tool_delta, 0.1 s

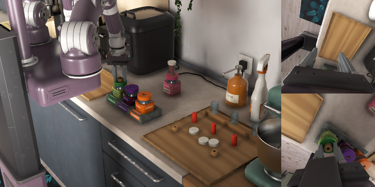R -129 793 1709, 1 100 0, 99 -1 -17, 34. L -337 736 1849, 0 100 -1, 70 1 71, 69. Base. Camera 914, -2 46 89, 100 5 0

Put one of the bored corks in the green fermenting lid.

R500500500500500500499 L500500500 B500500500
